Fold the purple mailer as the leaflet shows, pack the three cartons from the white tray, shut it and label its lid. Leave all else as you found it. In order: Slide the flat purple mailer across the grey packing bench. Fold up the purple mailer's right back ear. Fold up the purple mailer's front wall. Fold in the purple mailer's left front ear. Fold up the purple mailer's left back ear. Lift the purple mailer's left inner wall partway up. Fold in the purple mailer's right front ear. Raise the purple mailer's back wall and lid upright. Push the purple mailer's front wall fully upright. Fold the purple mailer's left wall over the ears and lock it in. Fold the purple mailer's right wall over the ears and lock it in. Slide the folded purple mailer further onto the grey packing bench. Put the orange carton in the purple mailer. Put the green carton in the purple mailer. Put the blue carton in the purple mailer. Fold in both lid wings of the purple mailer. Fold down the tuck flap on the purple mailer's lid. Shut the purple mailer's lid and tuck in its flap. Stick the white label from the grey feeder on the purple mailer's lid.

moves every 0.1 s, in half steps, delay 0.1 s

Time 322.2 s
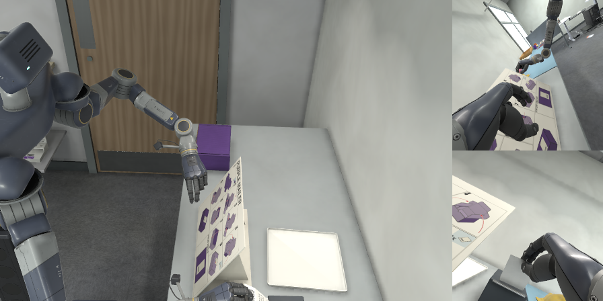C536 R520757430585547524548412500000t515540623i523552624m506552625r490541557l478541551e418714377 L478750523509594468473533590044t515483625i524424625m506423625r490460566l478461560e409688606

R430428511504500498500i499495498e445480461
R426434515506502498500i499494498m500495498e446486471
R424438519506504498500e448492479
R422442521506504498500e448494483
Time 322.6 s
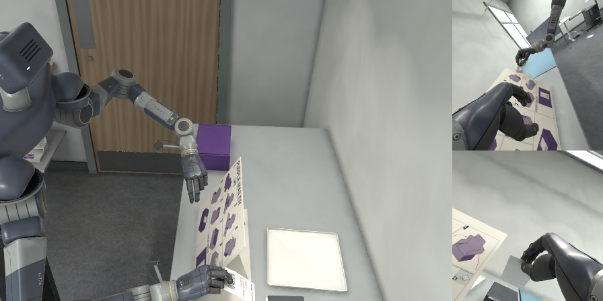C536 R503740433586545524547412496000t515540624i523551625m506552625r490543556l478542551e402709367 L478750523509594468473533590044t515483625i524424625m506423625r490460566l478461560e409688606

R422444523506502498500e450496487
R422446521506502498500e454494489
R428450519506504498500e462496493
R440456517506504498500
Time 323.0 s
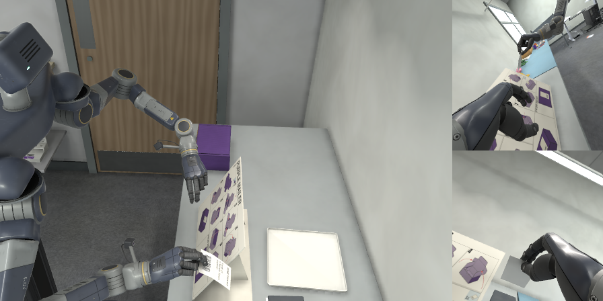C536 R488729438587543524546411492000t515540624i524551625m507552625r490543556l478542551e393708364 L478750523509594468473533590044t515483625i524424625m506423625r490460566l478461560e409688606

R464474511504500498500
hold
hold
hold
